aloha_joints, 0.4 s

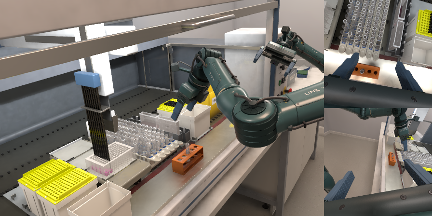R joints 32 40 -17 111 -68 76 -71, 418 -104 260, -1 95 -30, 91 13 39, 110. L joints 68 46 -60 97 55 -84 -136, 586 244 174, 50 1 -87, 0 -100 -1, 80. Torso joints 482. Camera 64 976 539, 60 -72 -36, -79 -61 -8
[1.190, 0.797, -1.053, 1.701, 0.958, -1.468, -2.367, 0.73, 0.563, 0.690, -0.289, 1.932, -1.191, 1.335, -1.235, 1.00, 0.482]

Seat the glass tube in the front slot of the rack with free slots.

done
